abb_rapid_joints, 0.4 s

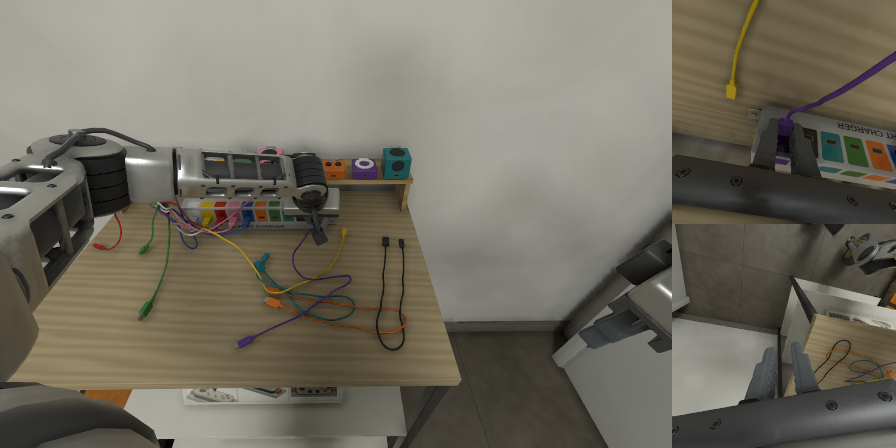R joints 84 54 -78 122 87 -88 16, 390 -168 194, 11 14 -98, -78 63 0, 19. L joints 74 47 -94 87 48 -65 79, 568 301 51, 45 22 -87, -43 90 1, 15. Torso joints 465. Base. Head 25 42. Camera 114 34 505, 67 31 -67, 42 -91 0
T_ROB_R: MoveAbsJ [83.7,54.0,-78.5,121.6,87.5,-87.6,15.9], vmax, fine, tool0;
T_ROB_R: g_MoveTo 18.8;
T_ROB_L: MoveAbsJ [73.5,46.8,-93.9,87.0,48.4,-65.3,78.7], vmax, fine, tool0;
T_ROB_L: g_MoveTo 14.9;
Set_torso [464.9];
Set_base [0.0,0.0,0.0];
Set_head [24.9,42.1];

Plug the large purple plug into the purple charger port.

T_ROB_R: MoveAbsJ [83.8,53.9,-78.5,121.5,87.5,-87.7,15.9], vmax, fine, tool0;
T_ROB_L: MoveAbsJ [72.9,47.4,-94.0,88.4,46.3,-65.2,80.4], vmax, fine, tool0;
T_ROB_L: g_MoveTo 0.0;
Set_base [0.4,0.1,0.0];
